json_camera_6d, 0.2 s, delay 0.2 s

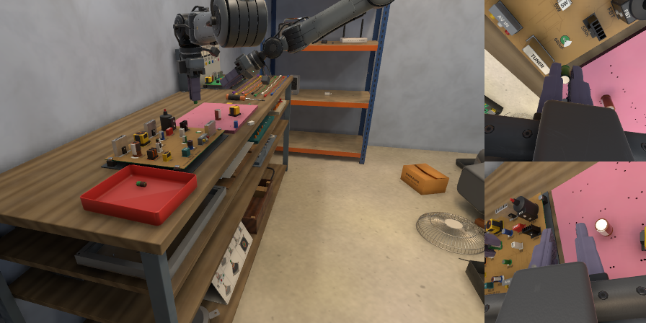R -60 -287 1096, -80 51 30, 34 -3 94, 26. L -154 -213 977, 2 90 43, -46 -37 80, 11. Base. Camera 1127, -3 -90 -43
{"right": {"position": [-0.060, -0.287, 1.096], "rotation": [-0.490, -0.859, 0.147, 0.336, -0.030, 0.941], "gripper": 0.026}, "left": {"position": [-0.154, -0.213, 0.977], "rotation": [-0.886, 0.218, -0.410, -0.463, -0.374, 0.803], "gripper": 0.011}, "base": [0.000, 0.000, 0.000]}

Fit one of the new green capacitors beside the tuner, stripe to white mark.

{"right": {"position": [-0.027, -0.316, 1.176], "rotation": [-0.469, -0.591, 0.656, 0.769, 0.091, 0.632], "gripper": 0.026}, "left": {"position": [-0.154, -0.153, 1.004], "rotation": [-0.887, 0.218, -0.406, -0.460, -0.366, 0.809], "gripper": 0.000}, "base": [0.000, 0.000, 0.000]}
